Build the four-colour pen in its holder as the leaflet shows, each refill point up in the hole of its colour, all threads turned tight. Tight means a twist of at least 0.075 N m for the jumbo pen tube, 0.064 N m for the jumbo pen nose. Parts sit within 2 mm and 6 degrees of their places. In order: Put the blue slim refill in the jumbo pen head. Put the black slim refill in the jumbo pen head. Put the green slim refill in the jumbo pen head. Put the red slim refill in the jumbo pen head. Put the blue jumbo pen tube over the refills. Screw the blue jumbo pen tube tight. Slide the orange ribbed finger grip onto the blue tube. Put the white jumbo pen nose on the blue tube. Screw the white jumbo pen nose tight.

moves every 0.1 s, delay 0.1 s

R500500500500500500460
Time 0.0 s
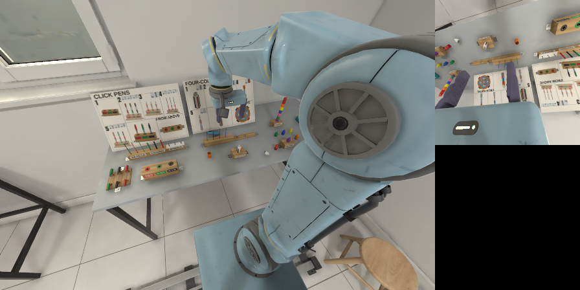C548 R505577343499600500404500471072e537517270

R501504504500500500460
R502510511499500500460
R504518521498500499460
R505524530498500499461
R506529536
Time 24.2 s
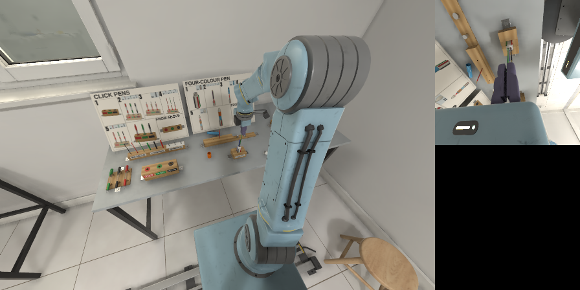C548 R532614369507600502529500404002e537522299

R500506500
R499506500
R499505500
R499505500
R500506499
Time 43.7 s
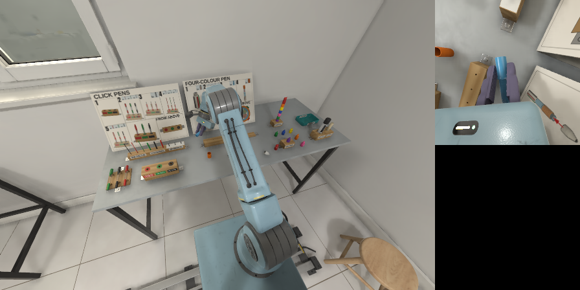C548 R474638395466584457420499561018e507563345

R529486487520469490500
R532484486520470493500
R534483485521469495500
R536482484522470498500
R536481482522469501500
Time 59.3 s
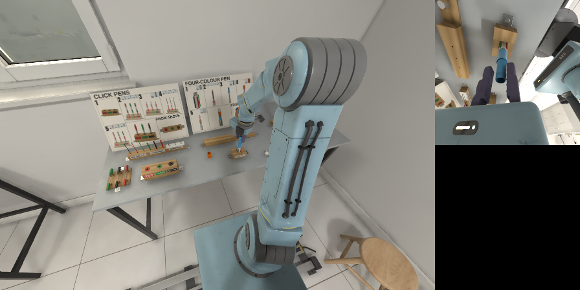C548 R532623366500600500576500435025e540523302

R499500503500477500475
R499500501500489501500
R500500500
hold
hold
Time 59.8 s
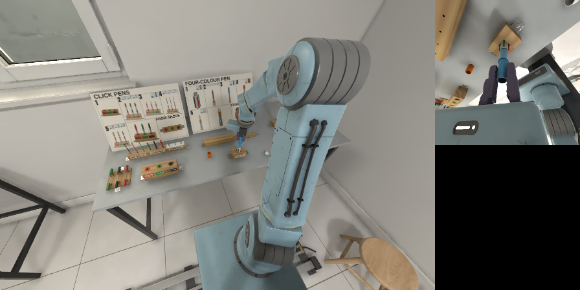C548 R532623367500600500595500469015e542524303

R500500500
hold
hold
R500500500500502500500
R500500499500513499500
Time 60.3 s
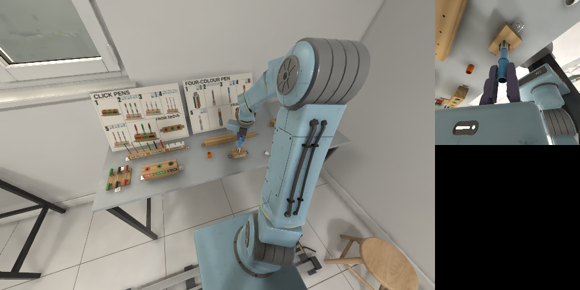C548 R532624367500600500595500468014e542524303

R499500498500527499500
R499500498500539500500
R498500497500547500500
R497500498500551499500
R497500498500552499500
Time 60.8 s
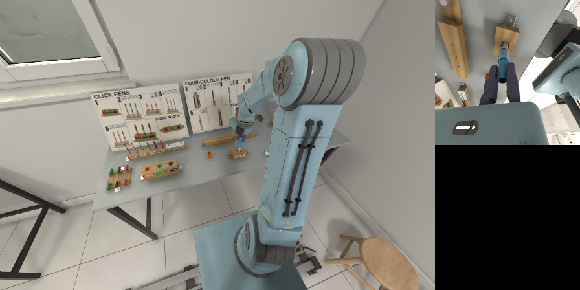C548 R531624366500600500564500423014e539524303

R497500499500553500500
R496500499500552500500
R496500500500552499500
R496500501500553499500
R497500502500548500500
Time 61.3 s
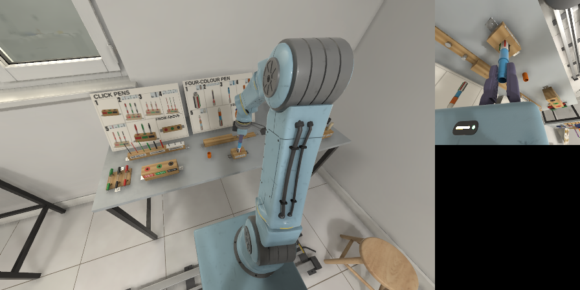C548 R529624366500600500481500402014e535523302

R498500502500535500500
R498500501500523500500
R499500501500518500500
R499500501500517500500
R499500501500517500500
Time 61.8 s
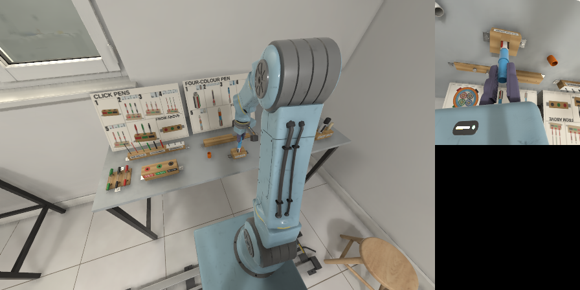C548 R528624366500600500421500439014e532524302

R499500501500518500500
R499500502501529500500
R499500503501543500500e488501502
R500500504500552500500
R500500505500555500500
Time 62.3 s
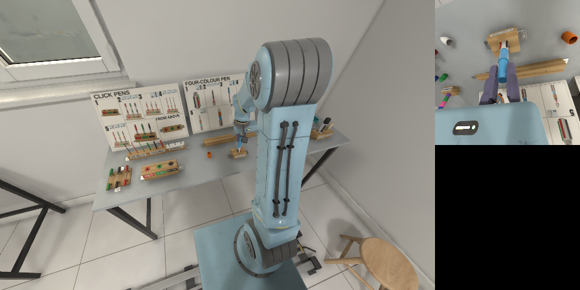C548 R528624367500600500403500475014e529524303

R501500504501555499500
R502500504501556499500
R503500504501556500500
R504500503501557500500
R504500502501558499500
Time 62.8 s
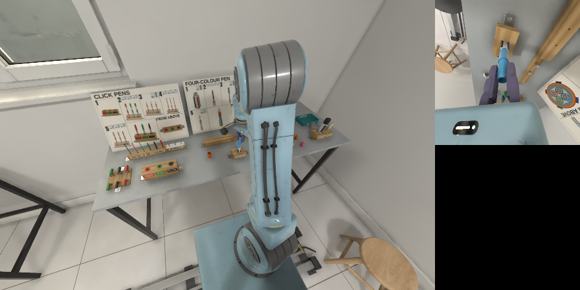C548 R528624369500600500430500571014e522526304

R504500501501558499500
R504500501501557499500
R505500500501557499500
R505500499501558499500
R504500498501557499500
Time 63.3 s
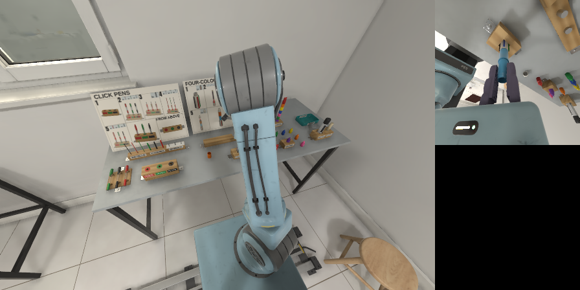C548 R530624370500600499540501592014e514528305

R503500497501558499500
R502500496502557499500
R502500497502548499500
R501500498501534499500
R501500499501523499500
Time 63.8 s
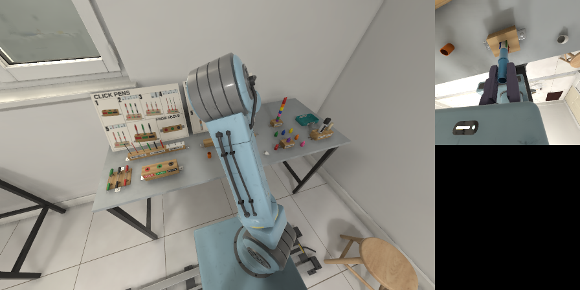C548 R532625368499600500599501514014e503531305

R501500499501520499500
R501500499501519499500
R500500499501519499500
R500500499501520499500
R500500499500521499500
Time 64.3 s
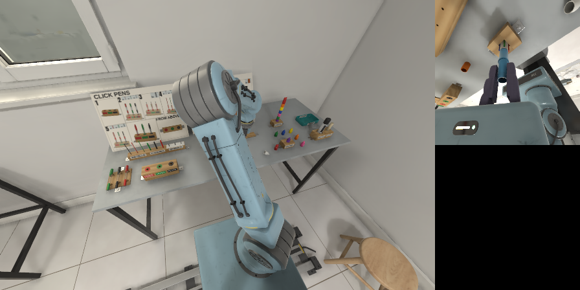C548 R532625367499600500597501477015e497534305

R500500499500517499510
hold
R500500500
R500500500500500500500
hold
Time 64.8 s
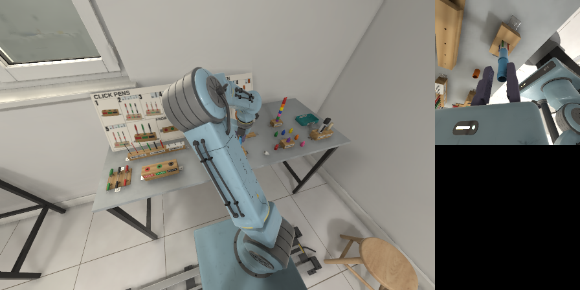C548 R531625367500600500588500452025e492537305

hold
R502500501500488500500
R503500501500474500500
R504500503500459500500
R502501505499448500500
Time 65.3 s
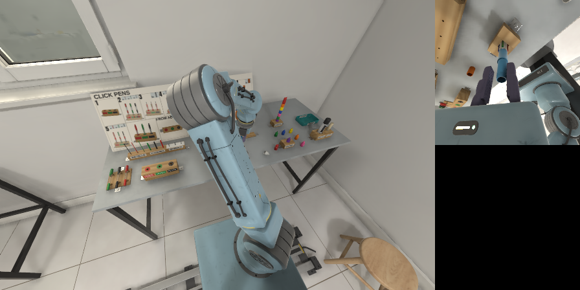C548 R532625367500600500593500464025e496535305

R500501506499443500500
R498500506499442500500
R497500505499442501500
R496500505499442501500
R495500503499442500500
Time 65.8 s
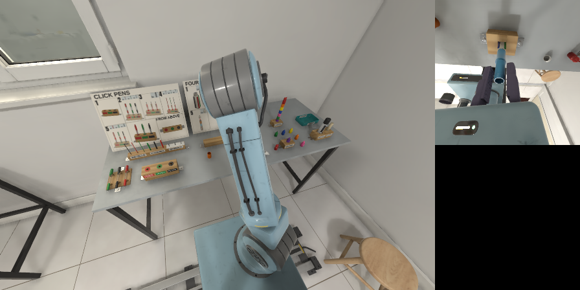C548 R532625370500600500582500557025e510529306

R495500502500443500500
R494500501499442501500
R494500500499442500500
R494501499499443500500
R495501497499443501500
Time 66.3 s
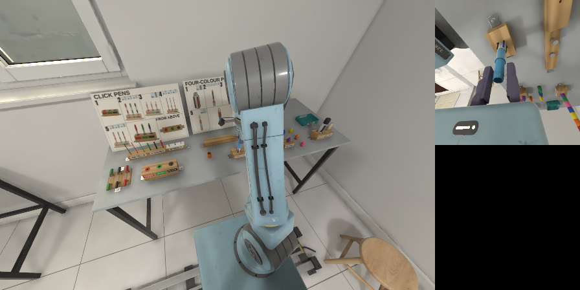C548 R529625371500600500487500599025e520527305

R496501496499443501500
R496500495500443500500
R497499495500443500500
R498500495500445500500
R500500494500446500500
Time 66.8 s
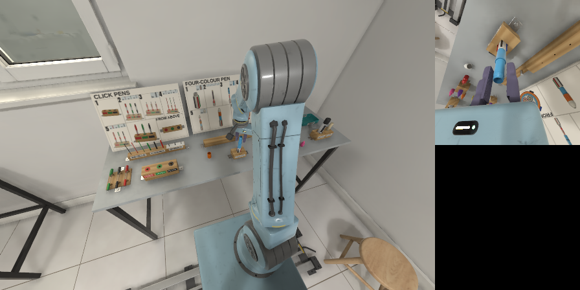C548 R527625369500600500403500525025e527525304

R501500494499445500500
R502500495499446501500
R503500496500446501500
R504500496500447501500
R505500497500447500500
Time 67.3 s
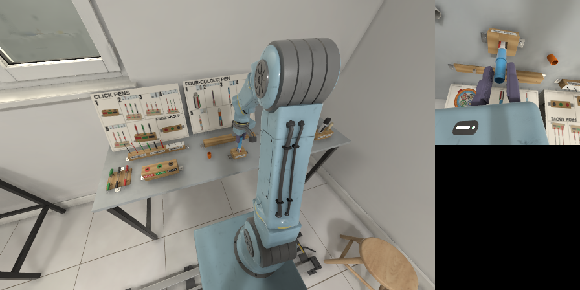C548 R527625366500600500428500431025e532524302

R505500498500448500500
R505500498500449500500e505500498
R505500500500450501500
R505500501500450501500
R506500502500450500500
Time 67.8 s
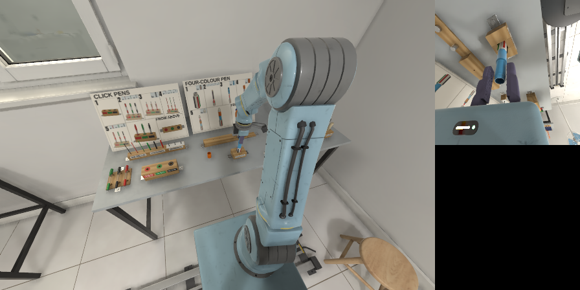C548 R530624365500600500517500401025e537523302

R504500503500449500500
R502500505499448500500
R501500505500456500500
R499500504500467501475
R499500502500480501500
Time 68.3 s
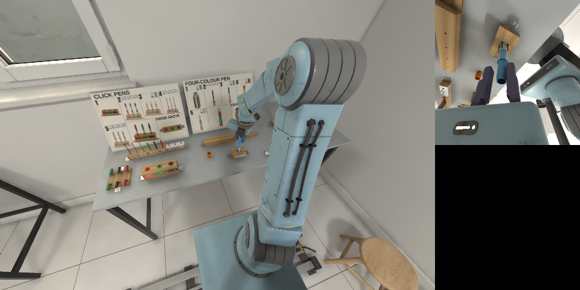C548 R532624367500600500588500453025e541524303

R500501501500492500500
hold
hold
R500500500
hold
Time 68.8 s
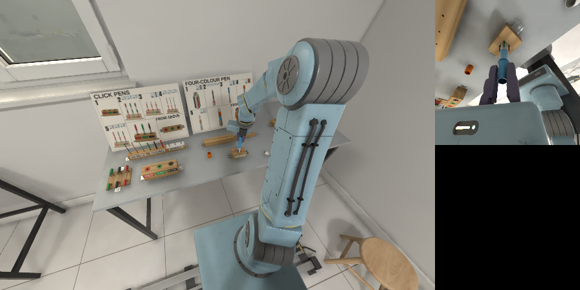C548 R532624367500600500595500470015e542524304

hold
R500500499500513500500
R499500498500528500500
R498500497500541500500
R498500497500549500500
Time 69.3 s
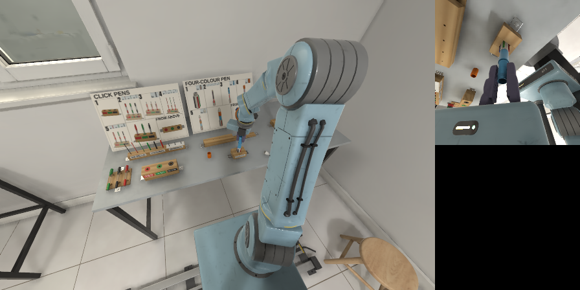C548 R532624367500600500591500457015e541524304

R497500498500552500500
R496500498500553500500
R496500499500554499500
R496500500500554500500
R496500501500553500500
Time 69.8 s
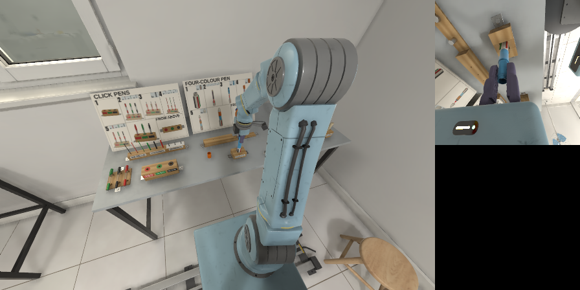C548 R530624366500600500510500401015e536523303

R496500501500553500500
R496500502500553500500
R497500503501553500500
R497500504501552499500
R498500504501553499500
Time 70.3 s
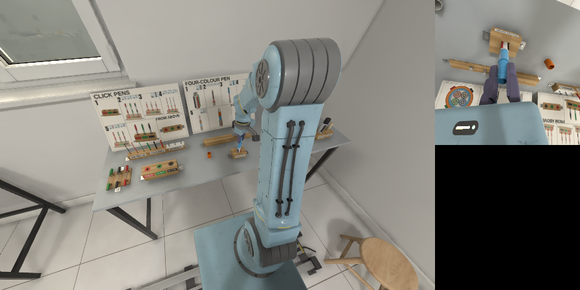C548 R528625366500600500422500437015e532524303

R499500504501553500500
R500500504501554500500
R501501505500555500500
R502501505500555500500
R503500504501555500500
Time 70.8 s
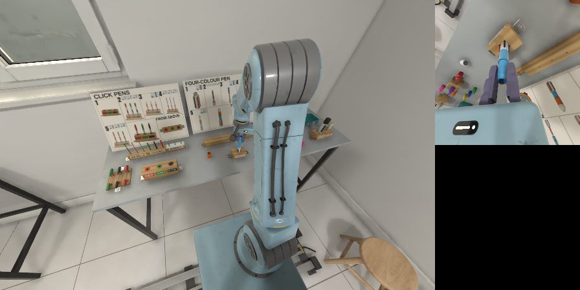C548 R528625368500600500405500532015e527525304

R503500503501556499500e484503501
R504500502501558499500
R504500502501558499500
R504500501501558500500
R504500500501558500500
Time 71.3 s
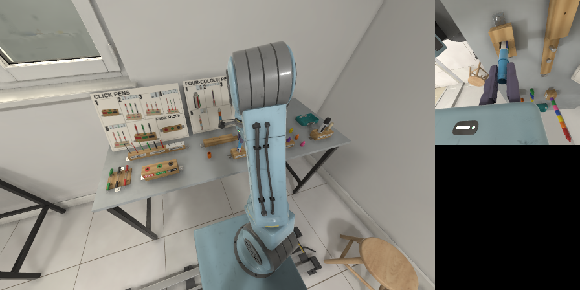C548 R529625370500600500482500598015e519526305

R504500499501558499500
R504500498501558499500
R503500498501559499500
R503500497502558499500
R502500497502558499500
